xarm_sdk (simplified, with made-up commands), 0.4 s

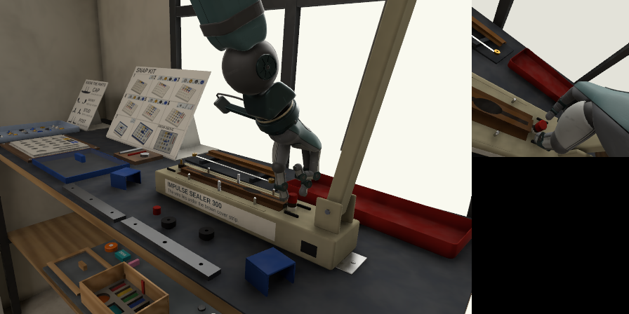R 159 -540 92, 0 0 -100, 15 -99 0, 15, tips 15 25 124, 15 68 126, 7 43 74. Base. Camera -293 -224 310, 87 -39 -28, -40 -92 3
arm.set_servo_cartesian([159.2, -539.8, 92.1, -179.9, 0.0, 8.9])
arm.set_gripper_position(135)
arm.move_thumb(15.2, 25.3, 124.4)
arm.move_index(14.9, 67.9, 125.8)
arm.move_middle(6.5, 43.1, 73.8)
base.move(0.0, 0.0, 0.0)

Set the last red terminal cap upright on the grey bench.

arm.set_servo_cartesian([159.2, -539.9, 83.0, -180.0, 0.0, 8.9])
arm.set_gripper_position(133)
arm.move_thumb(15.3, 25.2, 124.4)
arm.move_index(14.7, 67.9, 125.8)
arm.move_middle(6.5, 42.8, 73.3)
